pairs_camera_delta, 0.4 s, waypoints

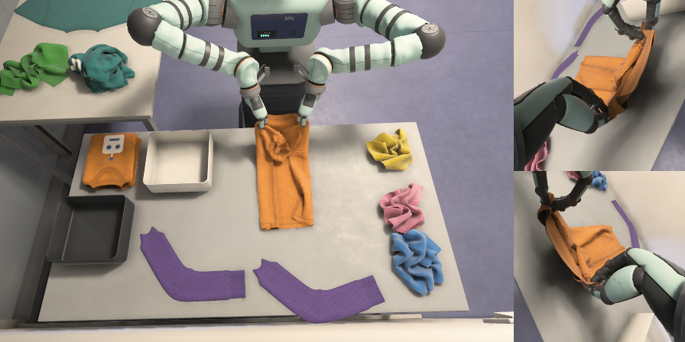R 11 -170 1078, 0 35 94, 40 86 -32, 1, tips 14 36 103, 17 49 104, 3 50 105. L 159 -179 1078, 6 34 94, 34 -89 30, 0, tips 13 -37 102, 18 -49 104, 3 -51 104. Base. Camera 1797, -3 -42 -91

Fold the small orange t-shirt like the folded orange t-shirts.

R: position x=+0 y=+0 z=-5 rotation rx=+0.7 ry=-0.2 rz=+0.1 grip=-1 thumb thumb_x=+1 thumb_y=+10 thumb_z=-4 index index_x=+0 index_y=-8 index_z=-3 middle middle_x=+0 middle_y=-5 middle_z=-2 | L: position x=+0 y=+0 z=-5 rotation rx=+0.7 ry=-0.2 rz=+0.1 grip=+1 thumb thumb_x=+0 thumb_y=-8 thumb_z=-3 index index_x=+0 index_y=+8 index_z=-3 middle middle_x=+0 middle_y=+2 middle_z=-1 | base forward=+0 left=+0 turn_left=+0.0
